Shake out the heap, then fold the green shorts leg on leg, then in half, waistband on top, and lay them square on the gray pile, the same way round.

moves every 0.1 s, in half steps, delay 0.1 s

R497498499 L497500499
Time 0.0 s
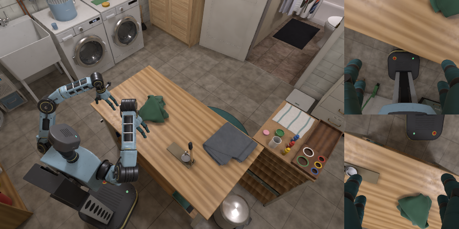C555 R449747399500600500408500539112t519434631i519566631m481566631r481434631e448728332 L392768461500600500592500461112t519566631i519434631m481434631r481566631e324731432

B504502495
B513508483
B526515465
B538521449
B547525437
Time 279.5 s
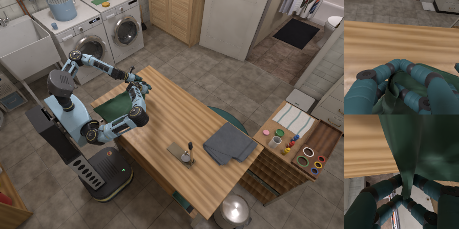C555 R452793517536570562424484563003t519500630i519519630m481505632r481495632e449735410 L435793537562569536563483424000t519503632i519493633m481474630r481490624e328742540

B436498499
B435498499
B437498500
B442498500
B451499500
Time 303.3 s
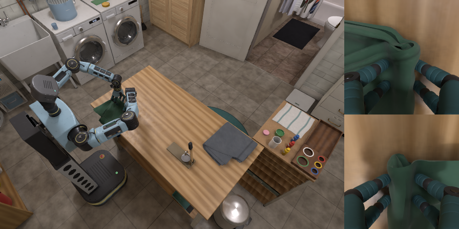C555 R418829486485598487428480434031t519478631i519526631m481524631r481476631e436755419 L391829515487598487569519570031t519522631i519475631m481475631r481524631e328743525

R493500494494500507500t500506500i500494500m500494500r500506500 L493500494492500506500t500495500i500506500m500505500r500494500
R493500494493500508500t500506500i500494500m500494500r500506500 L493500494493500508500t500495500i500506500m500506500r500494500
R492500493491500509500t500507499i500494499m500494499r500506499 L493500494493500508500t500495500i500506500m500506500r500494500
R492502493490500511500t500507499i500493499m500494499r500507499 L492500493492500510500t500495500i500506500m500506500r500494500
R494502492488500512500t500507499i500493499m500494499r500506499 L492500493488500512500t500494500i500506500m500506500r500494500
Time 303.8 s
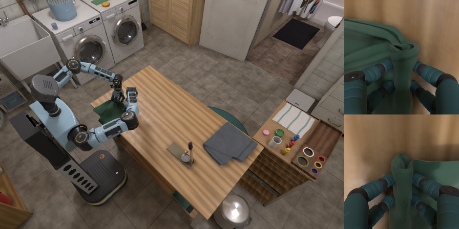C555 R416829484479596481429472435016t519487631i519519631m481517631r481483631e436757421 L390829514482596481567527569017t519515631i519482632m481482632r481516632e329746525

R495502494487500515500t500506500r500506500 L493500494486500513500t500494499i500507499m500507499r500493499
R495502494488500512500t500505500i500494500m500495500r500505500 L496500495486500513500t500494499i500507499m500507499r500493499
R494502496492500510500t500506500i500494500m500495500r500505500 L496502495487500510500t500494499i500507499m500507499r500493499
Rt500502499i500493499m500494500r500506500 Lt500494500i500507499m500507499r500493499
R497500497497500503500i500497499m500493500r500506500 Lt500499500i500503499m500508499r500497499
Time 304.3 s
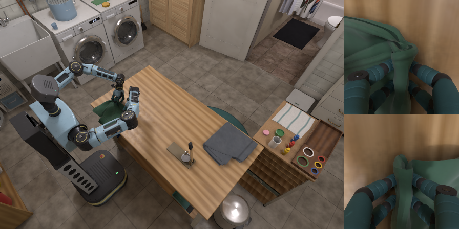C555 R416829484471592474432461438010t519491632i519517633m481514632r481488632e434759423 L389830513474592472565538566009t519510632i519485633m481486632r481512632e332750524

Rm500492499r500507500 Lt500493497i500512495m500512495r500488495
Rm500497499r500508499 Lt500483492i500527487m500526487r500474487
Rt500508497i500488496m500488495r500511495 Lt500475486i500537477m500537476r500463476
Rt500517492i500474488m500473486r500525486 Lt500475485i500539474m500538474r500462474
Rt500524486i500463477m500462475r500535475
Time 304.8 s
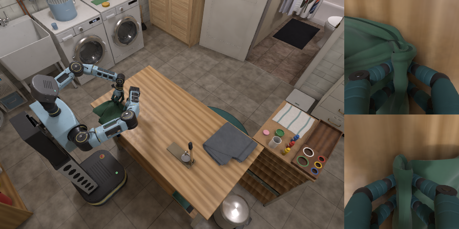C555 R415829484470592474432460438008t519491631i519515632m481513633r481491632e434760423 L389829513474592472565539566005t519508631i519487632m481488632r481509631e332750524

R499502498t500525485i500462475m500461473r500536473
Rt500524485e497494503 Lr500465475e505504498
hold
hold
hold
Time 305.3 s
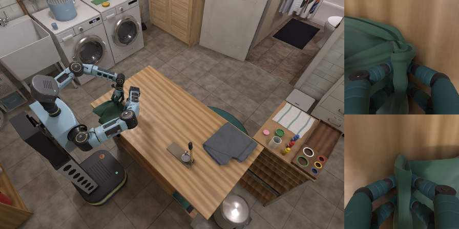C555 R415829484470592474432460438005t519493631i519514631m481512632r481492632e434759424 L389829513473592472565539566004t519508631i519487632m481488632r481508631e332750524

hold
R498494496501500497500 L497496497502500499500
R496486495503500497500 L496486495504500498500
R494474492506498493500 L493474494507500497500
R491462491507498492500 L491464491508500494500
R490450487508498490500 L488452488510500493500
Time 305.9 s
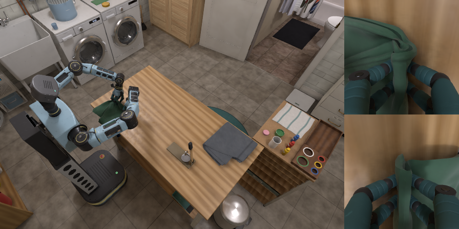C555 R415826483473593476432464437005t519493630i519514631m481512632r481492632e435756421 L388826512475593474565536567004t519507630i519487632m481488632r481508631e330746524

R487442486509498487500 L484442485511500491500
R484436483509498487500 L482436484513500490500
R481434482510498489500e506454471 L480436480513500490500
R480434480510498489500e506460471 L479436479511500491500
R480436480510500489500e505460472 L479438479509500491500
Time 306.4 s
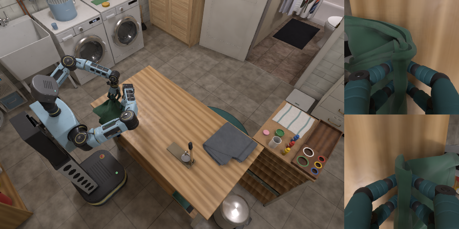C555 R412815480481596482430474434005t519493630i519513631m481512632r481492632e437750417 L385815510481596482567526569004t518507630i519487632m481488632r481508631e324738525

R480444480509500491500e504468474 L479442479509502491500
R483452481507500492500 L483452481507500492500
R484462485506500495500 L484462483506500493500
R488472488505500496500 L488472488505500496500
R492482493 L492482493
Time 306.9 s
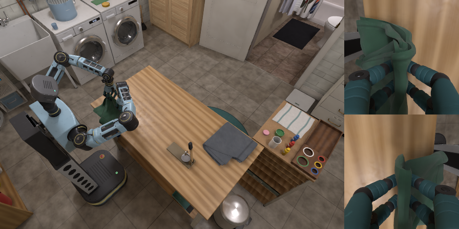C555 R409805477487598488429482432005t519493631i519513631m481512632r481492632e438743411 L382805506487598487569518571004t519507630i519487632m481488632r481508631e317729525

hold
hold
hold
L497498497
R496490495 L493492494
R492482493501500497500 L491482491503500497500
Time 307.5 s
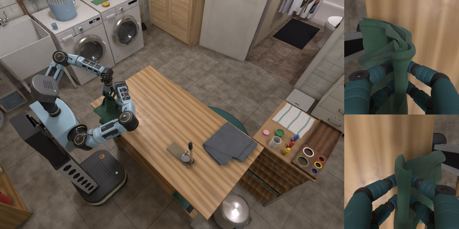C555 R409804476487599488429483432005t519493631i519513631m481512632r481492632e438742410 L382804505487598488569517570004t519507630i519487632m481488632r481508631e316728525

R487468486503500497500 L487470486
R481458482504500494500 L483458481506500495500
R477444478506500493500 L477444478506500495500
R475434474507500492500e495466478 L473434475507500492500
R472426473507500492500e491460475 L472426473507500492500
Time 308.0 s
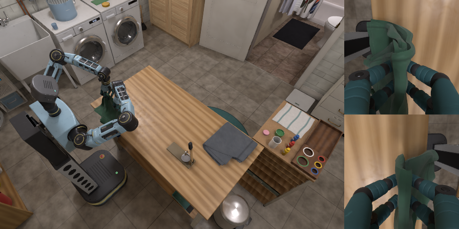C555 R406798474490599490428486432005t519493631i519513631m481512632r481492632e438739407 L379798503490599491569514571004t519507630i519487632m481488632r481508631e312724524

R475424474507500492500e489460476 L473424475507500492500
R476422476507498492500e488462479 L474424477507500492500
R478422477507498490500 L477422478507500492500
R479422479508500490500 L479422479509500491500
R480422480508500490500 L479422479509500491500e470466476
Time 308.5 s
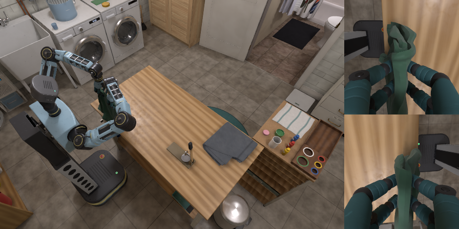C555 R402782469496600496428494431005t519492631i519513631m481512632r481492632e436731402 L374783498496600496570506571004t519507630i519487632m481488632r481508631e303717522

R482428484507500492500 L483428481508500494500
R484438485506500493500 L486436484506500495500
R489450490505500496500 L489450490505500496500
R492462493503500497500 L492462493505500496500
R496476495
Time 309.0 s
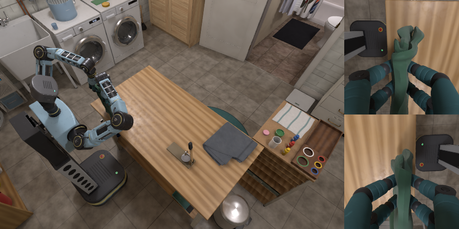C555 R399768466502600502428503431005t519492631i519513631m481512632r481492632e433725399 L371768495502600501570498571004t518507630i519487632m481488632r481508631e297711517

L497488497
hold
hold
hold
hold
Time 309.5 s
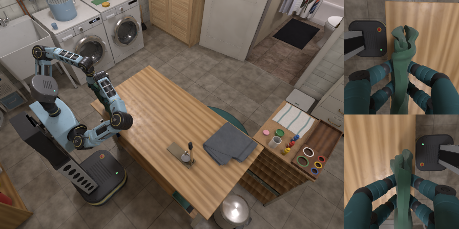C555 R398766466502600502428503431005t519492631i519513631m481512632r481492632e433724399 L371766495502600502570497571004t518507630i519487632m481488632r481508631e297710517

hold
hold
R497498499502500499500
hold
hold
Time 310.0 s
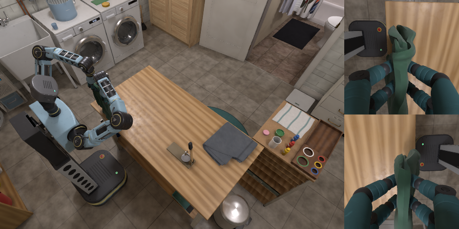C555 R398766466502600502428503431005t519492631i519513631m481512632r481492632e433724399 L371766495502600502570497571004t518507630i519487632m481488632r481508631e297710517

hold
hold
hold
hold
hold
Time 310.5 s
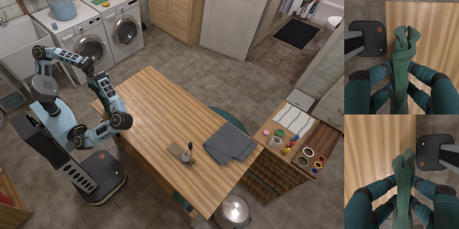C555 R398766466503600502428503431005t519492631i519513631m481512632r481492632e433724399 L371766495502600502570497571004t518507630i519487632m481488632r481508631e297710517

hold
hold
hold
B500498500
B499494500
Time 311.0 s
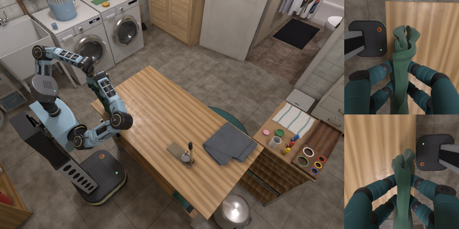C555 R398766466503600502428503431005t519492631i519513631m481512632r481492632e433724399 L371766495502600502570497571004t518507630i519487632m481488632r481508631e297710517

B499489500
B498483500
B498478500
B497472500
B496467500
